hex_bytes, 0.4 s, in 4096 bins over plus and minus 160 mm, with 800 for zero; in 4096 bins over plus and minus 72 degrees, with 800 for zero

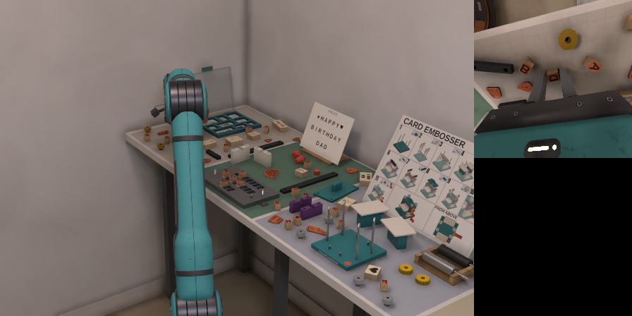R -208 1081 2508, 1 100 0, -59 0 81, 27. Camera 1904, 0 41 91, 100 0 0

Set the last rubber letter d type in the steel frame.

8018037FB800800800FFF
